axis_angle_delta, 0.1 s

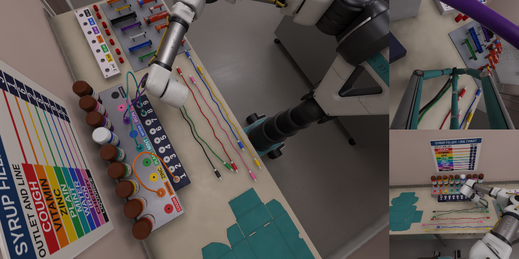R 501 -465 43, -8 -70 -71, -87 -29 40, 9, tips 0 -12 198, 6 3 197, -11 8 199. Base. Camera 624 -16 784, -18 -20 -96, -88 48 7

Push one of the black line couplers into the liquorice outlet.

position: 0.0 0.2 0.8; rotation: -0.56 0.58 -0.60 0.1; gripper: 0.0; thumb: 0.0 0.8 -0.3; index: -0.4 -0.3 -0.1; middle: 1.0 -0.8 -0.5
base: 0.0 0.0 0.0
